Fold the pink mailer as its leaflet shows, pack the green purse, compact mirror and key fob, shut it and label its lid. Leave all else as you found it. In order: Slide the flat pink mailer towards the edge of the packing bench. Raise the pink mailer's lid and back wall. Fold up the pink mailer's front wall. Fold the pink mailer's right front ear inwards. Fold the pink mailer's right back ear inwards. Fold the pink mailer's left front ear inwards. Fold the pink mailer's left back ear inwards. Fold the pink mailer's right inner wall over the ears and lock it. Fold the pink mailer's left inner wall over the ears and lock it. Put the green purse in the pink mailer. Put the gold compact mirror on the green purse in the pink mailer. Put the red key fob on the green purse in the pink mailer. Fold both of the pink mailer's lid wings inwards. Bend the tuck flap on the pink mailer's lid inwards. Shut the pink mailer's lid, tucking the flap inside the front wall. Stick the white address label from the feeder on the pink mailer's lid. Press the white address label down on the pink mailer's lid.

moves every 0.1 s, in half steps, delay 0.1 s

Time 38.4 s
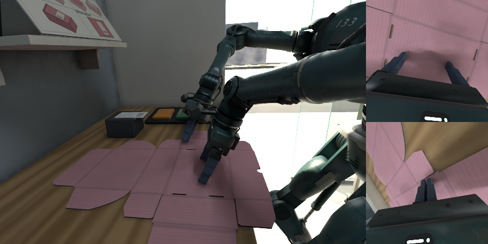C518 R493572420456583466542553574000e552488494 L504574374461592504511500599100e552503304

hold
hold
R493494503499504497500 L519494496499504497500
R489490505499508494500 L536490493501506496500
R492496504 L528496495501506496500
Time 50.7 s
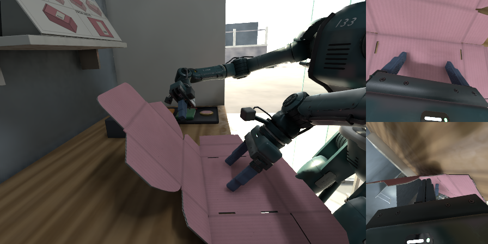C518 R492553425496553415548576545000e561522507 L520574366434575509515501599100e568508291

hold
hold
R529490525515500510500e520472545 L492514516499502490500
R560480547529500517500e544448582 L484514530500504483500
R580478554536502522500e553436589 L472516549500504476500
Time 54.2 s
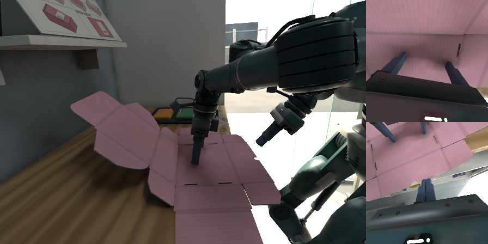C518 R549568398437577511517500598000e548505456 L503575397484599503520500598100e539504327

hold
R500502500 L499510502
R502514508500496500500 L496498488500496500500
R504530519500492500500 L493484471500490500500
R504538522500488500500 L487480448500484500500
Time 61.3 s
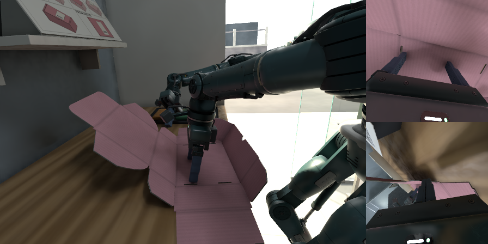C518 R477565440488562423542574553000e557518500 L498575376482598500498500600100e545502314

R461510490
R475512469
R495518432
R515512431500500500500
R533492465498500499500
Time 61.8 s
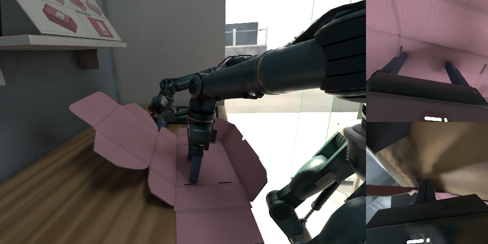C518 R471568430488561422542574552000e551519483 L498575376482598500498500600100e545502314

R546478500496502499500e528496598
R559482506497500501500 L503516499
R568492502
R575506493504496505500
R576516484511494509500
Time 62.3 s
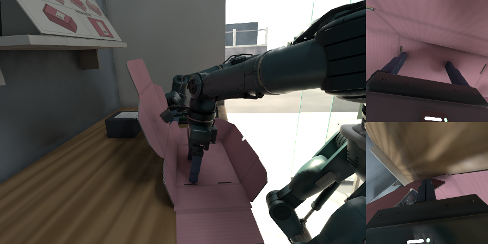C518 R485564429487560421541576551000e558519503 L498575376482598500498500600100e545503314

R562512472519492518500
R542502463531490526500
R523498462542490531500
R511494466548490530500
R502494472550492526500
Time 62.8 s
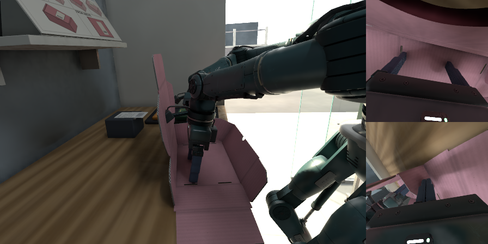C518 R498566421477575438521566572000e560510510 L498575376482598500499500600100e545503314

R499494473548492525500
R491498460538486518500e467450427
R479506442525478510500e466482414
R465518438517470504500e471518418
R455528445509468504500e477540427
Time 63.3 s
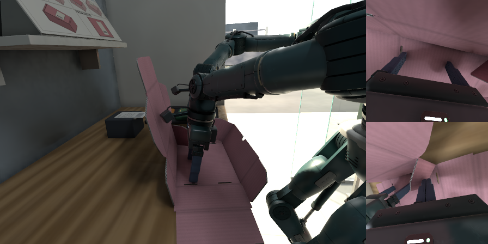C518 R495565410470587462500540592000e551494493 L498575376482598500499500600100e545503314

R463524465503476502500
R481512485
hold
R500502500
R518492517498512499500
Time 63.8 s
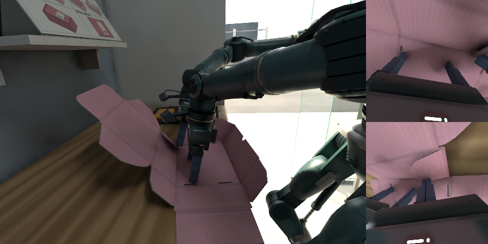C518 R489569404474588460487537592000e548501483 L498575376482598500499500600100e545503314

R540476541495526497500
R546474567491532496500
R539486579485530497500
R524496562488520497500
R510500528
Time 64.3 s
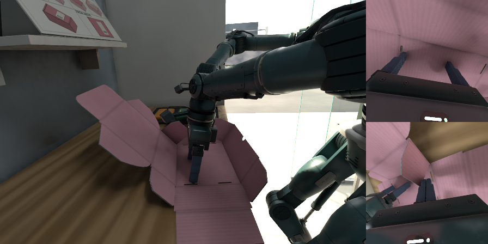C518 R498564418467585460507545589000e553493498 L498575376482598500499500600100e545503314

hold
hold
R504498529500500500535 L509484480502500497460
R510496557503500499540 L517458456509498494460
R514500558515496496540 L529452435519494493460
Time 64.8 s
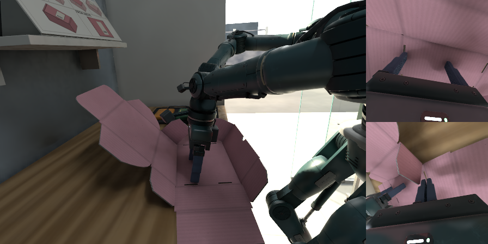C518 R500564424467585460509545589007e556493504 L499573373484599501498499600092e546502312

R514510541530490491540 L542472420523492491460
R510518528541486486540 L544486409527492489460
R509518526543486486540 L546488410528492487460
R511516527545486487540 L551492416532490485460
R511516527542488487537e479478442 L556502420538486482460
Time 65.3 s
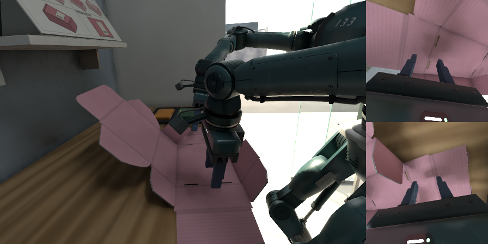C518 R503567434478596485503516599052e555489502 L510566351491597522490477597047e567501291

R506508516527492492500e487486462 L556506420542486480460
R501506506e496494485 L559506426541486482466
R499516502e498506496 L572508454527490489500
R500526500e496512495 L585510485
R500532500e497518498 L591510501
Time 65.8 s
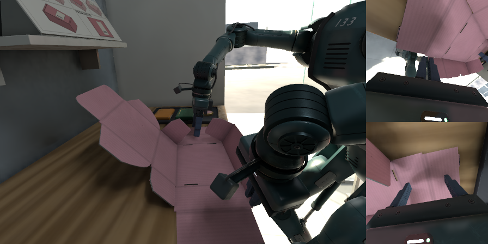C518 R504571436483598500498500600085e552487494 L530567335499586550475451583000e597500278

R500530500 L585510506
R500520500 L547510527
L503510553
L480512566
L474510560
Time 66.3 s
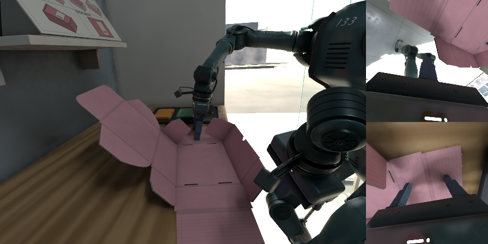C518 R504573436482598500498500600085e552489493 L540570342499587550475451584000e603499278

L452498528
L427486497
L416480496500502500500
L416482518498504503500
L431484545483504510500e423496528
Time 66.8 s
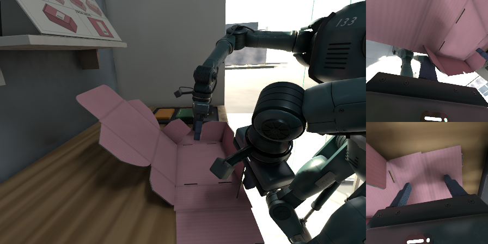C518 R504573436482598500499500600085e552489493 L524567348500587550476451584000e588502281

L450490563473504515500
L479496578478512507500
L503508582491518492500
L529522575500522483500
L546530560502522482500
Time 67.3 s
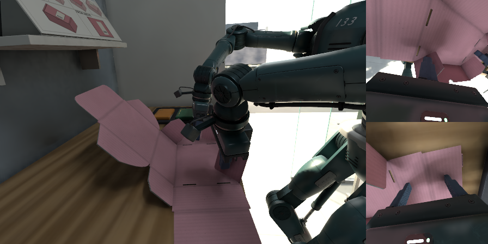C518 R504573436482598500499500600085e552489493 L517567366502593537487463592000e568502290

L534524535501516488500
L513510513
L502502501501500498500
L496498492502496501500
L471486461501486510500
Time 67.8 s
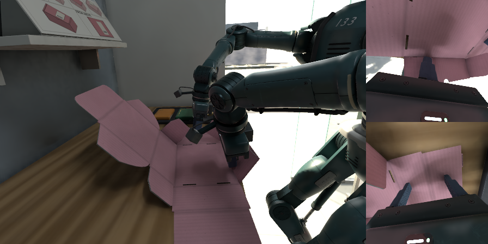C518 R504573436482598500499500600085e552489493 L523570372512592538492463593000e563504294

L444472426499476519500
L435470406505472518500
L436478402512474511500
L429482409525476502500
L415480419534478496500
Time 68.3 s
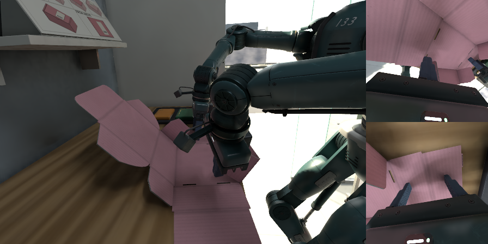C518 R504573436482598500499500600085e552489493 L510564351493590543478456587000e574502287

L402486434541478493500e474508514
L396494454543478493500
L395502473541478493500
L399510485538478494500
L404514496531482494500
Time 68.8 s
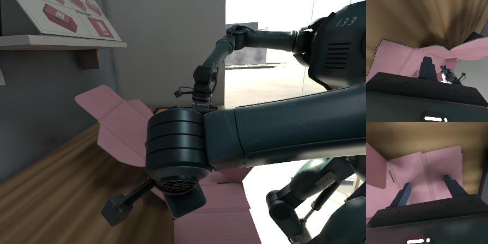C518 R504573436482598500499500600085e552489493 L485562337486569571460431560000e567506291

L416516504
L446524526
L493538560500500500500
L534534564
L563502532503498499500
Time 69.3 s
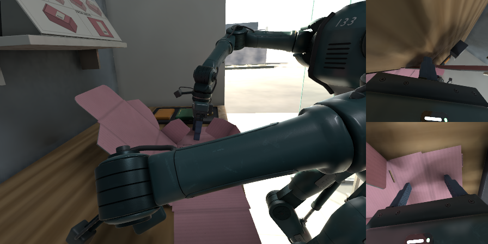C518 R504573436482598500499500600085e552489493 L473568344483561577456425549000e554514305

L579486507e571476430
L590498510500504500500e573474438
L585510521493508507500
L578514535482512517500
L559508542469514525500
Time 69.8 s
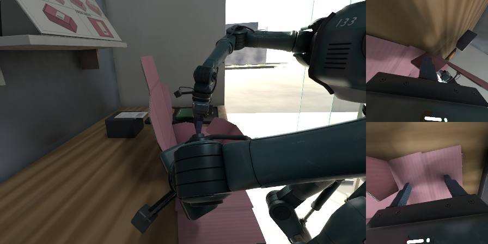C518 R504573436482598500498500600084e552489494 L494567349480564574462425554000e573509288

L534502540455512528500
L514498533448510528500
L503494528444510530500
L494496534449512526500
L482500553460518516500
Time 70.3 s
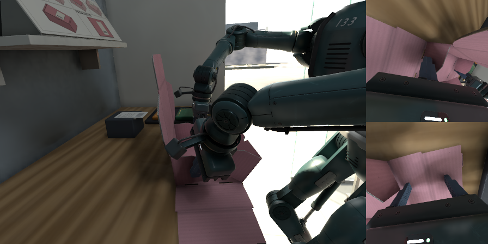C518 R504573436482598500498500600084e552489493 L499566357469583546484448584000e574504287

L468512563474526509500
L452526561485534504500
L453530545493530503500e442506550
L473518523499516502500
hold
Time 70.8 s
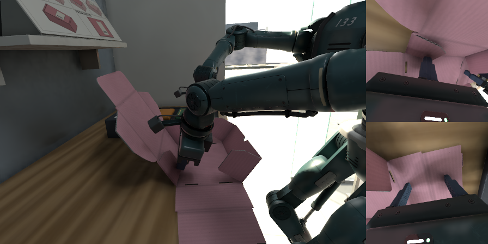C518 R504573436482598500498500600084e552489493 L490570371472588538508463592000e558504299

hold
L509496489501494498500
L534482467502478497500
L548476443507468497500
L543482425514468497500
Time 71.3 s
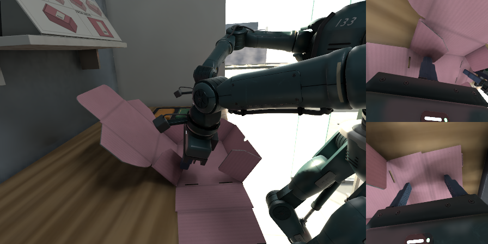C518 R504573436482598500498500600084e552489493 L494567367469588537499461592000e560503296

L532484423505482489537
L527472434483502467500
L513454458467518452540
L493446488462524446534
L477448513460524444500
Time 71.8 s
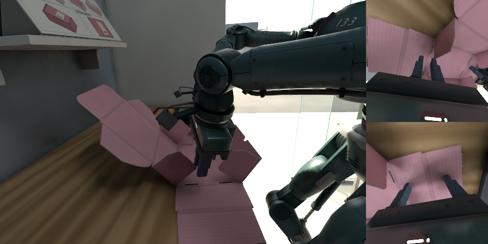C518 R504573436482598500498500600084e552489493 L501558351495597523488477597028e563498294

L466456533460524444500e376464634
L470468538468520454500e401472629
L482484527483512474500
hold
hold
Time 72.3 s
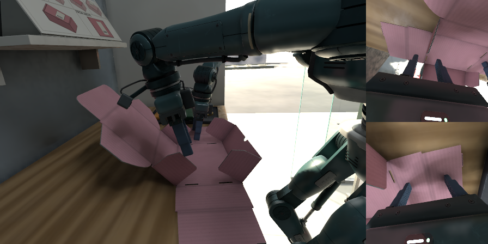C518 R504573436482598500498500600084e552489493 L496551357528596501497500600044e544493316

hold
L497500501
hold
L497500501
L496502502
hold
L497502501
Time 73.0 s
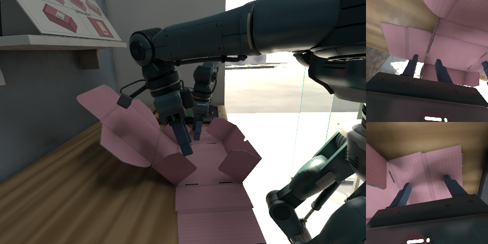C518 R504573436482598500498500600084e552489493 L496551357527596501498500600044e544493316

hold
L497506501498500499490
L499532502499500497500
L501562503500498493485
L500570500
L499560502499498497488
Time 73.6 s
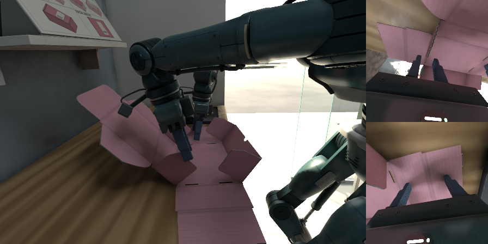C518 R504573436482598500498500600084e552489493 L496557358530595501497500600025e543496318

L499542502
L497526501500500500485
L498512499
L498506499
hold
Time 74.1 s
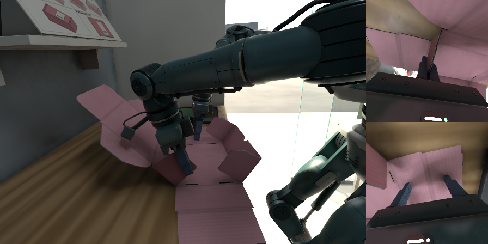C518 R504573436482598499498500600084e552489493 L496566359531595501497500600003e542500319

R501514503501502498468 L497506493499498502500
R501486510 L502512494498498518500
R501454520498502499460 L508518496497498537500
R496440538486506500466 L514524497497498544500
R496456560473512501461 L514524500499498545500
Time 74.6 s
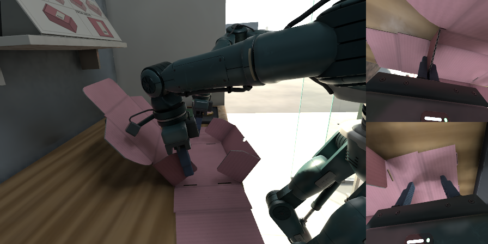C518 R504569438483599500499500600062e553486496 L496567358517599501497500600002e546499313

R493472575464516500500 L513526502499500545500
R493476575462518499465 L511528502499500545500e534502460
R493478575461520498500 L511530502498500542500e526502469
R492480577461520498474 L509530504500500539500
R493490568461518498500 L508522503506500523500
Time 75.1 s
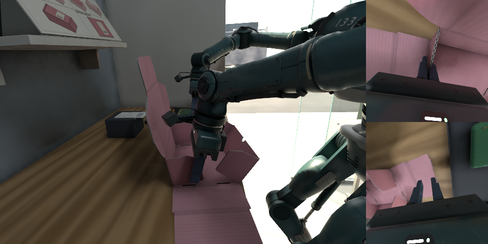C518 R502560456482594472513530594017e567489520 L499572358472596498496501600002e556499300

R494504549462518499500 L508514503511502505500
R494528520460520499500 L504510501515502496500
R496548495460520499500 L504510501518500495500
R498540492474514499500 L504510501518500495500
L504510501515500496500
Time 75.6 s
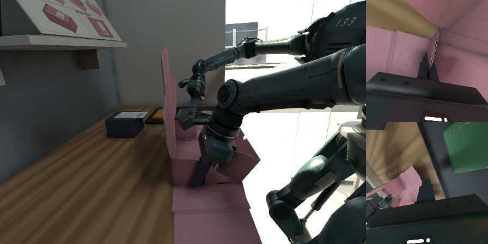C518 R501564466476579444529561574000e579502531 L499573359460591507497491600002e561501295

L503510502511500495500
hold
hold
hold
hold
R498508477
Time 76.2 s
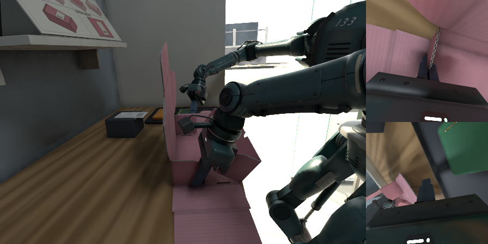C518 R501565466474577441530564570000e580504532 L499573358460591512496485599002e564501293

R496512456e478498483
R495514446498502499500e473494479
R494512452 L503510502501502496500
R497510469 L503510502493502496500
L501510503484502494500
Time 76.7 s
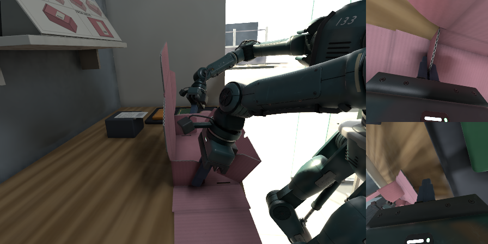C518 R500568456474576441531564570000e575503528 L499573358459591512496485599002e563501294

R500500500 L499512502480504494500
L497510501480504491500
L496502499487502477500
L495494497495502458500
L493490496499502448500
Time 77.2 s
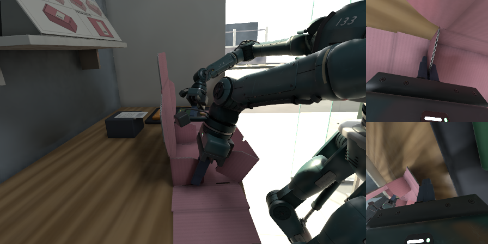C518 R500568455474576441531565570000e574503527 L498572359469595499497500600002e555499301

L493490496499500448500
L493490496500500450500
L492490494500500450524
L490492493499500448500
L489480498500500454529
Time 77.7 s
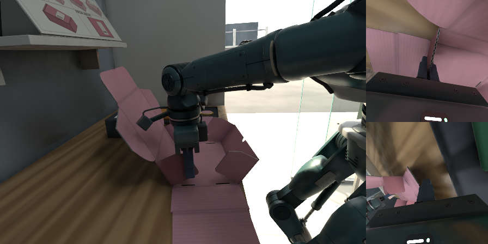C518 R500568455474576441531565570000e574503527 L496568358509600500498500600007e547498310

L499446502500500471500
L509416501499498490524
L513416499496482502500
L513438499492462504522
L509464501487444505500
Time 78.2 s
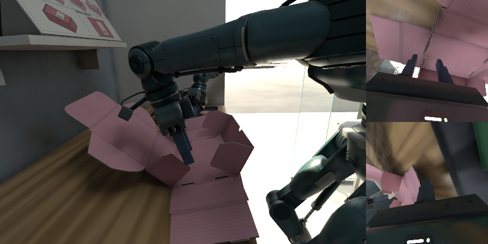C518 R500568455474576441531565570000e574503527 L497552358530596502489502599054e544493316

L509478501484432506523e516478480
L509484501484426509500e517478478
L507484500484424509517
L503490499486424507500
L497498501486426507510
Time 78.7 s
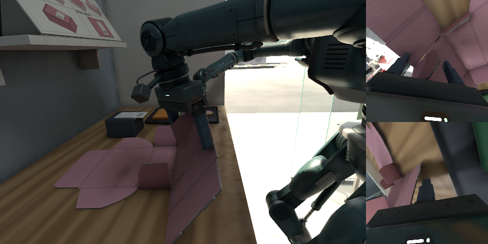C518 R500568455474576441531565570000e574503527 L499546358521598505432511572091e548488310

L494504501483426508500
L493506500483424508509
L491506499484424509500e503488499
L493506500486430507500e501486503
L496502499491456503500
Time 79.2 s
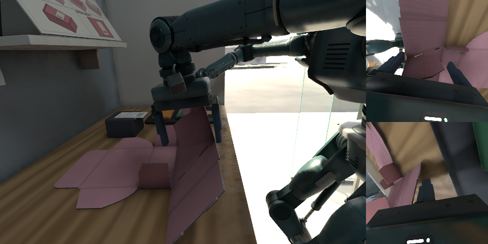C518 R500568455474576441531565570000e574503527 L498547358512599502402512518109e549487310

L498502499496484502500
hold
L500500500
hold
hold
L502500501
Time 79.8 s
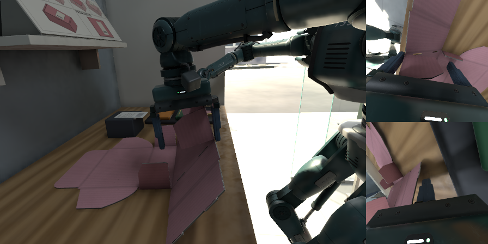C518 R500568455474576441531565570000e574503527 L497548358510599500401510498109e549485310

R502498501 L503500499
hold
hold
hold
L514488519501500496491
L528476538499502490469
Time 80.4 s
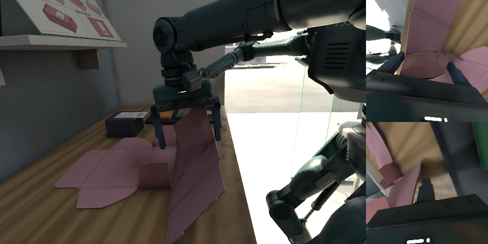C518 R500568455474576441531565570000e574503527 L497548358510599500401510498109e549485310

L533468551500504486500
L533468551500504486460
L529470539500504483465
L525476524500504483460
L517484511501502488461
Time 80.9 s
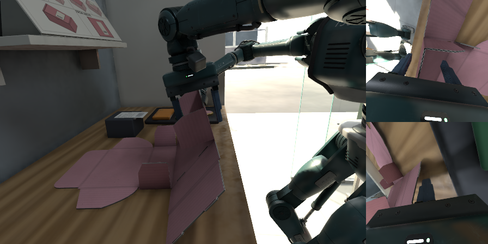C518 R500568455474576441531565570000e574503527 L505540369522598499402522501070e546483316

L512490503
hold
hold
hold
L500500500500500500469
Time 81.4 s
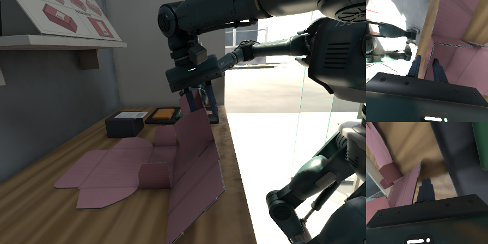C518 R500568455474576441531565570000e574503527 L508538371527596500404527501031e545482317

hold
hold
hold
hold
hold
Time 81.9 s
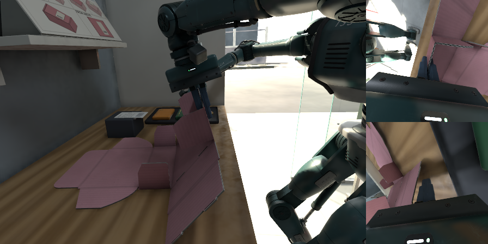C518 R500568455474576441531565570000e574503527 L508538371527596499404527501003e545482317

hold
hold
R502500497500502500500 L516514498500500507500
R504500493500504500500 L530530498500500514500
R506500492502504501500 L537536498499500519500
R504500493 L536536497500500517500
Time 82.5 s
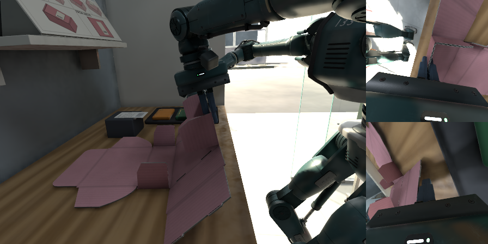C518 R501568454473576442532564569000e574503527 L512542370520598500402520502002e547483313

R507500493500502500500 L533538498500500517500
R506500492500504500500 L532540500500500517500e520502475
R503500495 L529542500500500517500e517504478
L526542501500502517500
L523546498500502517500
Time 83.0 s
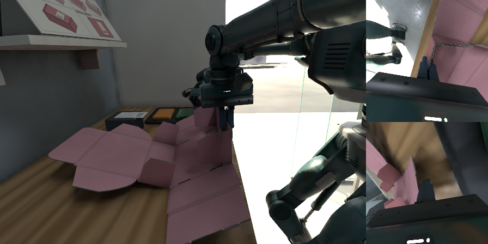C518 R502568452471577443534564569000e574502528 L520552370503600500400503501002e553484305

L520546499500502517500
L517548500500500517500
R498496499 L517548500500500517500
R498476489 L513540499501502513500
R498454477 L507530500502502508500
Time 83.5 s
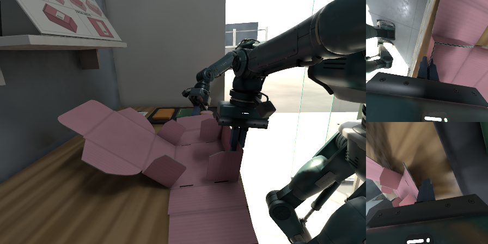C518 R502567452471577443534564569000e574501528 L525564370486599500401486501002e555489302

R501444467 L503516502
R500446461
R502448458e487468487
R503454459497500501500e489470488
R503472473e492478490
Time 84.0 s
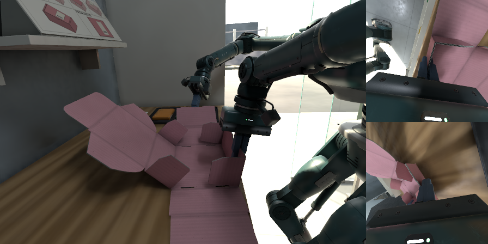C518 R502553443471577443534564569000e572494525 L525567370483599500401483500002e556491301

R500494493e496492495 L499502502500502500500
R497518515e504512505
R496538531501500498500
R497550537
R499552533
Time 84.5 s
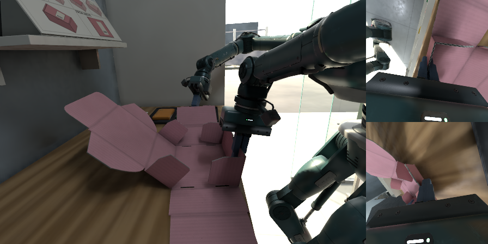C518 R502558446471577442534564569000e572496526 L525567370482598500402482501002e555491301

R500552532
R500550529
R499532519502500501500 L500502500
hold
hold
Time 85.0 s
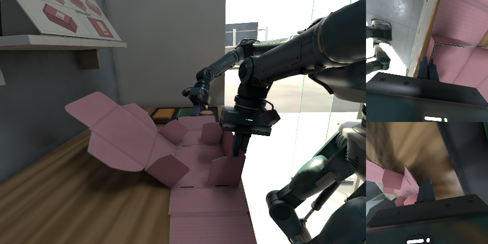C518 R502567452471577443534564569000e574501528 L525567370482598500402482501002e555491301

hold
R497506501 L503504499500500514500
R494512501 L507504500499500531522
R497510501 L510506499500498536500
L510504499499500533500
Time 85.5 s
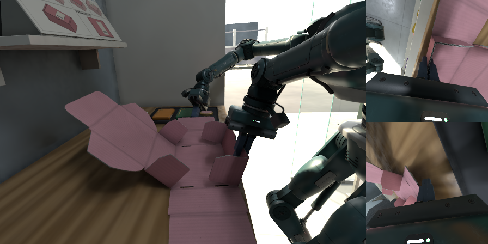C518 R501569452471577443534564569000e574502527 L526567370465594499406465501012e557493300

L514486500500500522500e504498493
L520466499501500510500e509484494
L522456500
L518454498498500499522
L493448488498500489500
